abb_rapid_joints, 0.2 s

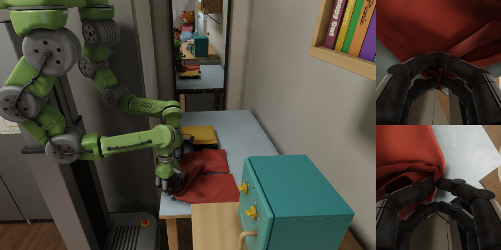R joints -12 -43 55 80 144 111 -72, 338 -142 792, 1 0 -100, -67 -74 -1, 0, tips 19 -9 145, 18 5 143, -18 5 143, -18 -5 143. L joints -31 -33 60 66 139 113 -116, 369 45 804, 4 5 -100, -34 -94 -6, 0, tips 19 4 147, 18 -5 147, -18 -6 143, -18 10 146. Torso joints 764. Base. Camera 401 -803 1444, 2 88 -48, 100 -4 -2
T_ROB_R: MoveAbsJ [-12.1,-43.4,54.8,80.3,144.1,110.8,-71.8], vmax, fine, tool0;
T_ROB_R: g_MoveTo 0.0;
T_ROB_R: Set_thumb [18.9,-9.3,144.8];
T_ROB_R: Set_index [18.4,4.9,142.8];
T_ROB_R: Set_middle [-18.4,4.6,142.8];
T_ROB_R: Set_ring [-18.4,-4.6,142.8];
T_ROB_L: MoveAbsJ [-30.7,-33.2,59.8,66.3,139.4,112.7,-116.1], vmax, fine, tool0;
T_ROB_L: g_MoveTo 0.0;
T_ROB_L: Set_thumb [18.6,4.2,146.8];
T_ROB_L: Set_index [18.4,-4.5,147.4];
T_ROB_L: Set_middle [-18.4,-5.7,142.8];
T_ROB_L: Set_ring [-18.4,9.7,145.9];
Set_torso [763.8];
Set_base [0.0,0.0,0.0];

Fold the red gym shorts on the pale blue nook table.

T_ROB_R: MoveAbsJ [-12.2,-43.4,54.8,79.8,144.1,111.0,-73.5], vmax, fine, tool0;
T_ROB_R: Set_thumb [18.3,20.7,124.9];
T_ROB_R: Set_index [18.4,-32.3,114.3];
T_ROB_R: Set_middle [-18.4,-30.6,115.5];
T_ROB_R: Set_ring [-18.4,30.6,115.5];
T_ROB_L: MoveAbsJ [-30.7,-33.4,59.9,66.3,139.6,112.9,-116.8], vmax, fine, tool0;
T_ROB_L: Set_thumb [18.5,-29.9,121.2];
T_ROB_L: Set_index [18.4,42.8,106.2];
T_ROB_L: Set_middle [-18.4,31.6,114.7];
T_ROB_L: Set_ring [-18.4,-33.6,111.7];
Set_base [0.1,0.0,0.0];
